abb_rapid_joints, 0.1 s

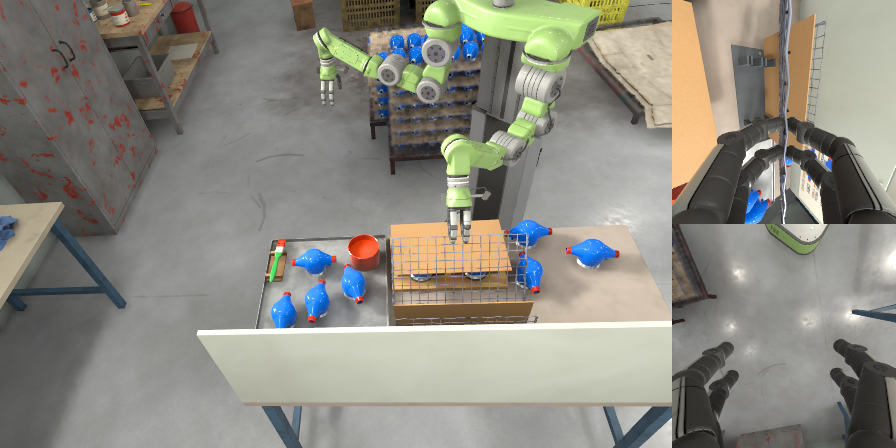R joints 68 9 85 20 118 151 16, 261 -650 284, 0 0 -100, 84 55 0, 111, tips 19 -64 146, 18 64 147, -18 64 147, -18 -64 147. L joints 1 -10 84 54 16 -121 -104, 595 308 341, 43 43 -80, 56 57 60, 0, tips 18 8 146, 18 -6 146, -18 -6 146, -18 9 146. Torso joints 719. Base. Camera 1358 822 1396, -38 -57 -73, -74 66 -12
T_ROB_R: MoveAbsJ [68.3,9.1,84.7,20.2,117.5,150.8,15.9], vmax, fine, tool0;
T_ROB_R: g_MoveTo 111.5;
T_ROB_R: Set_thumb [18.7,-63.8,146.4];
T_ROB_R: Set_index [18.4,63.6,146.9];
T_ROB_R: Set_middle [-18.4,63.7,146.8];
T_ROB_R: Set_ring [-18.4,-63.7,146.7];
T_ROB_L: MoveAbsJ [0.8,-10.4,83.7,54.0,16.3,-120.8,-103.8], vmax, fine, tool0;
T_ROB_L: g_MoveTo 0.0;
T_ROB_L: Set_thumb [18.5,8.4,146.0];
T_ROB_L: Set_index [18.4,-6.4,145.8];
T_ROB_L: Set_middle [-18.4,-6.0,146.1];
T_ROB_L: Set_ring [-18.4,8.9,145.6];
Set_torso [719.1];
Set_base [0.0,0.0,0.0];

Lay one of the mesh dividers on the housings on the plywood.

T_ROB_R: MoveAbsJ [68.3,9.1,84.6,20.2,117.5,150.8,16.0], vmax, fine, tool0;
T_ROB_R: g_MoveTo 112.3;
T_ROB_R: Set_thumb [18.7,-64.5,146.3];
T_ROB_R: Set_index [18.4,64.2,146.9];
T_ROB_R: Set_middle [-18.4,64.0,146.8];
T_ROB_R: Set_ring [-18.4,-62.9,146.5];
T_ROB_L: MoveAbsJ [-1.1,-14.0,84.4,57.0,14.3,-120.4,-102.9], vmax, fine, tool0;
T_ROB_L: Set_thumb [18.4,-24.0,123.7];
T_ROB_L: Set_index [18.4,37.4,109.7];
T_ROB_L: Set_middle [-18.4,38.3,109.2];
T_ROB_L: Set_ring [-18.4,-33.8,111.6];
Set_base [0.1,0.1,0.0];
